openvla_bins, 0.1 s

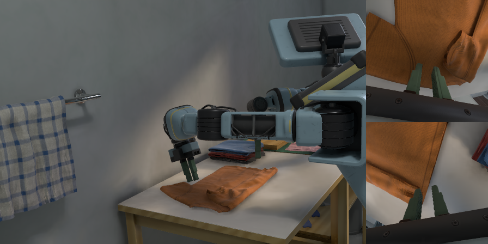R 309 138 1713, -1 99 -15, 11 15 98, 20. L 34 200 1498, 30 95 -8, 71 -27 -65, 20. Base. Camera 1280, -7 -98 -18

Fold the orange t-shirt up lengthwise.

122 127 130 135 121 126 47 123 127 130 132 119 132 47 128 128 128
